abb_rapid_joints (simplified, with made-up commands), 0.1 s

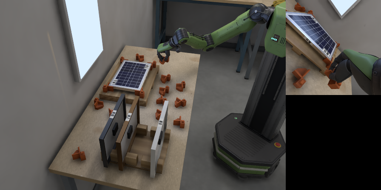R joints 27 39 97 -108 37, 499 -491 123, -21 -16 -96, 57 -82 1, 2, tips 14 35 124, 23 54 125, 4 51 125, -10 40 59. Torso joints 642. Base. Camera 1465 498 972, -48 -60 -64, -78 63 0
MoveAbsJ [26.9,39.2,96.6,-107.6,36.6], v10, fine, tool0;
g_MoveTo 1.9;
Set_thumb [14.4,35.5,124.5];
Set_index [23.3,53.7,125.0];
Set_middle [3.8,51.0,125.1];
Set_ring [-9.9,40.3,58.6];
Set_torso [641.9];
Set_base [0.0,0.0,0.0];

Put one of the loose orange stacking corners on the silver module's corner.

MoveAbsJ [35.6,39.4,87.4,-104.4,31.0], v400, fine, tool0;
g_MoveTo 0.0;
Set_thumb [15.9,55.6,117.3];
Set_index [21.0,44.9,121.1];
Set_middle [4.9,40.4,119.2];
Set_ring [-9.9,41.3,57.0];
